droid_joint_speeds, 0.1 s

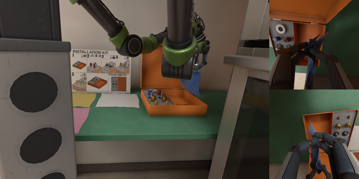R joints -22 32 94 -36 -101 -132, 630 -69 234, 0 0 -100, -76 65 0, 0, tips 0 5 139, 12 8 143, -12 2 144. L joints -12 42 70 16 -76 151, 743 56 212, 4 4 -100, 76 -65 0, 0, tips 0 -5 141, 12 -22 145, -12 -15 146. Torso joints 668. Base. Camera -180 -384 343, 71 65 -27, 69 -73 5

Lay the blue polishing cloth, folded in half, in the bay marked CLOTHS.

[0.01, -0.06, -0.06, 0.02, 0.10, 0.06, 1.00, 0.000, 0.000, 0.000, 0.000, 0.000, 0.000, 0.000, 0.000, 0.000, 0.00, -0.05, -0.05, 0.01, 0.10, -0.03, 1.00, 0.000, 0.000, 0.000, 0.000, 0.000, 0.000, 0.000, 0.000, 0.000, 0.000, 0.000, 0.000, 0.00]
